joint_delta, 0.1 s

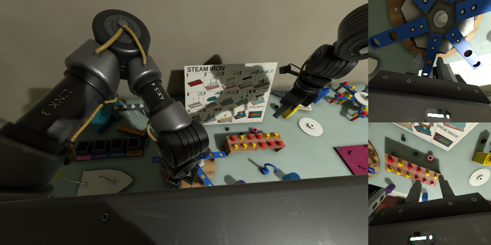R joints 126 59 -126 126 -76 12 -63, 410 -400 1032, 0 0 -100, 59 -81 1, 44. L joints 99 -20 -112 135 -66 -11 32, 225 2 909, -1 0 -100, -49 -87 0, 37. Torso joints 766. Base. Camera 119 -5 1448, 54 -4 -84, -7 -100 0

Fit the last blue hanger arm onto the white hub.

L500500500500500499500507 B500500500
